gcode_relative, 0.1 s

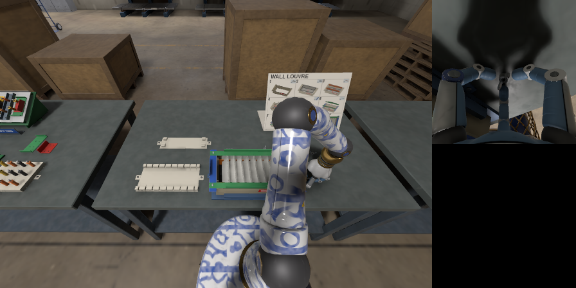R 399 -286 851, 1 1 -100, -93 -38 -1, 30, tips 0 -23 133, 20 11 133, -20 11 132. Base. Head 0 49. Camera 18 151 1545, 66 0 -75, 0 -100 0

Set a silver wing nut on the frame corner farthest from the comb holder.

G91 G1 X0.0 Y0.0 Z0.0 A0.0 B0.0 C0.0 S30.4
